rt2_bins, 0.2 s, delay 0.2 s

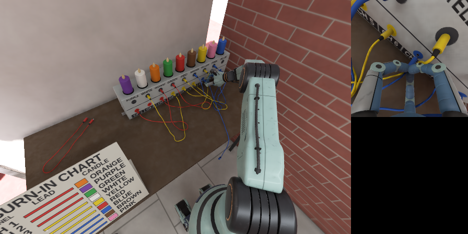R 628 -383 52, 71 28 -65, 38 -93 1, 0, tips 0 -9 134, 4 3 131, -8 6 134. Base. Head -28 54. Camera 38 176 710, 52 -28 -81, -47 -88 0

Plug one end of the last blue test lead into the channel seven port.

0 132 128 128 128 128 128 250 128 128 128 128 128 128 128 128 128 128 128 128 128 128
